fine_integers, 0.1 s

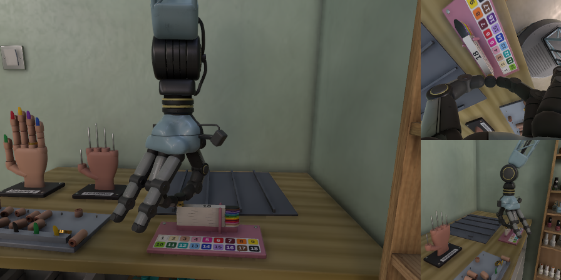R 348 -424 72, -1 0 -100, -70 71 1, 21, tips 0 -24 158, 30 125 157, 0 20 160, -30 121 160. Base. Camera -134 -397 284, 97 -18 -18, -18 -98 0
34809,-42378,7210,11867,-29047,-77,2113,0,-2426,15818,3034,12451,15695,0,2016,16048,-3034,12092,16037,0,0,0

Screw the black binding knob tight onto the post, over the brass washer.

34892,-42513,7194,5158,-30917,24,499,0,-2026,15518,3034,11751,16295,0,1316,15648,-3034,11992,16137,-11,-2,-3
